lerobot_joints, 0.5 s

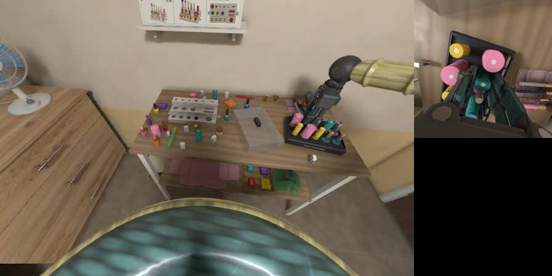R joints 125 57 49 105 -75 -75 -43, 721 -370 102, 1 -1 -100, 99 -11 1, 36. Torso joints 518. Camera 126 12 582, 63 11 -77, 18 -98 0
{"j1.pos": 125.0, "j2.pos": 56.7, "j3.pos": 49.3, "j4.pos": 105.4, "j5.pos": -75.5, "j6.pos": -75.4, "j7.pos": -43.2, "grip.pos": 32, "t1.pos": 518.4}

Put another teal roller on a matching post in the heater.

{"j1.pos": 126.6, "j2.pos": 56.2, "j3.pos": 49.6, "j4.pos": 105.8, "j5.pos": -74.1, "j6.pos": -76.5, "j7.pos": -42.9, "grip.pos": 35, "t1.pos": 518.4}
